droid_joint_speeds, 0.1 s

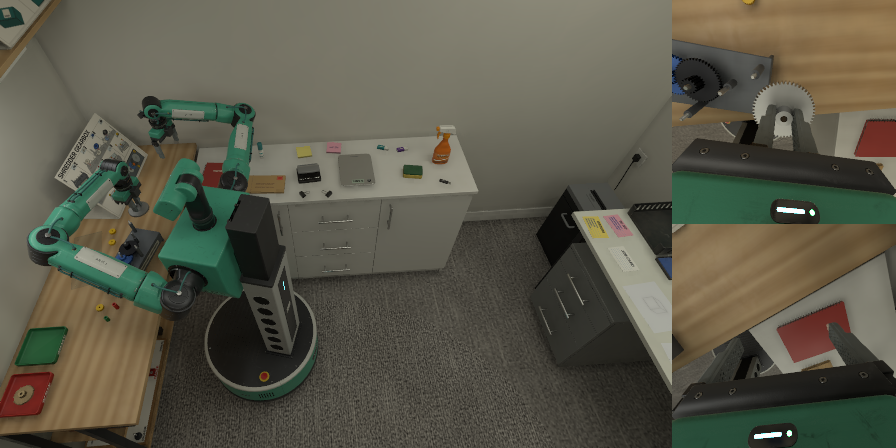R joints 114 79 -90 111 -77 111 -141, 457 -463 214, 1 0 -100, -8 -100 0, 110. L joints 117 0 -97 93 116 -82 90, 454 -141 178, 1 0 -100, 0 -100 0, 20. Torso joints 519. Base. Camera -552 720 1406, 13 -60 -79, -98 -20 0

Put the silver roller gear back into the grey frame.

[0.00, 0.01, 0.00, 0.00, 0.00, 0.00, -0.01, 0.00, 0.03, 0.61, 0.00, 0.61, -0.04, -0.01, 0.01, 1.00, 0.001, 0.000, 0.000, 0.00]
